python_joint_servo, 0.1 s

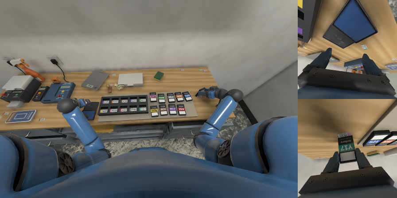R joints 43 16 104 40 -94 -52, 541 -449 70, 67 26 -70, -37 93 0, 51. L joints 31 3 127 0 -96 0, 465 450 76, 48 29 -82, -52 85 0, 94. Torso joints 578. Base. Camera 99 -3 690, 54 -3 -84, -6 -100 0
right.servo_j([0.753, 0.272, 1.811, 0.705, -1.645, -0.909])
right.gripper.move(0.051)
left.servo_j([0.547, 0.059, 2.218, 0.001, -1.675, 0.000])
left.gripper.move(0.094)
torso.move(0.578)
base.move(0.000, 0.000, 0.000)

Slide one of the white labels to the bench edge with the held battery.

right.servo_j([0.778, 0.213, 1.890, 0.665, -1.623, -0.842])
right.gripper.move(0.044)
